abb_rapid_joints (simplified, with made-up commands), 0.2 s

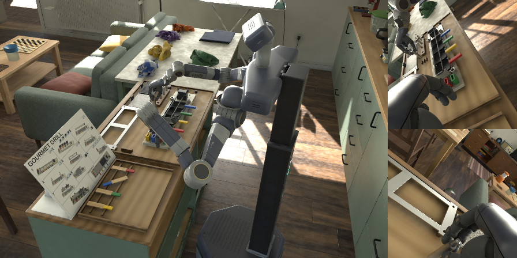R joints 31 64 -69 80 38 -68 33, 637 -125 140, 9 1 -100, 98 16 9, 4, tips 15 38 124, 25 58 126, 6 55 125, -10 42 56, -22 42 51. L joints 82 70 -61 103 108 -101 -51, 362 309 231, -1 0 -100, -26 97 0, 66, tips 15 -6 125, 24 -88 126, 6 -87 125, -10 -40 66, -21 -39 59. Torso joints 608. Base. Camera -255 1375 1154, 32 -75 -58, -91 -41 3
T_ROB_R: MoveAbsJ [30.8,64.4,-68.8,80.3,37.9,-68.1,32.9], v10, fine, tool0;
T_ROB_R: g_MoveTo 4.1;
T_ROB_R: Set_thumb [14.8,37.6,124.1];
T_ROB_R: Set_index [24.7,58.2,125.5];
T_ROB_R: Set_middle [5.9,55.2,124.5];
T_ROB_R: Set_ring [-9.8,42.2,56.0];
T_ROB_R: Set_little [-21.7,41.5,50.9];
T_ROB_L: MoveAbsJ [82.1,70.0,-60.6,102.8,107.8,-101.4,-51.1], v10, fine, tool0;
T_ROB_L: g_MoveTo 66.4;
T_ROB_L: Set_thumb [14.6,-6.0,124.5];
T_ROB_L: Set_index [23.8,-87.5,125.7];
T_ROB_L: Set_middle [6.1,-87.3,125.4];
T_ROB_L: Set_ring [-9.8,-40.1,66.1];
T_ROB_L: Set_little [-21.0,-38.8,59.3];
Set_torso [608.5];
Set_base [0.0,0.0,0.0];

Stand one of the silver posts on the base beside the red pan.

T_ROB_R: MoveAbsJ [25.9,64.2,-70.0,83.5,34.3,-72.0,40.4], v300, fine, tool0;
T_ROB_R: g_MoveTo 0.0;
T_ROB_R: Set_thumb [17.4,51.3,120.0];
T_ROB_R: Set_index [21.6,49.0,122.5];
T_ROB_R: Set_middle [5.8,51.0,122.8];
T_ROB_R: Set_ring [-9.9,43.5,55.4];
T_ROB_R: Set_little [-21.4,41.5,50.8];
T_ROB_L: MoveAbsJ [82.2,69.9,-60.6,102.8,107.7,-101.4,-51.2], v10, fine, tool0;
T_ROB_L: Set_thumb [14.8,-5.2,124.5];
T_ROB_L: Set_index [23.7,-87.7,125.7];
T_ROB_L: Set_middle [6.0,-86.8,125.3];
T_ROB_L: Set_ring [-9.9,-40.4,65.7];
T_ROB_L: Set_little [-20.8,-38.8,59.3];
Set_base [-0.2,0.0,0.0];
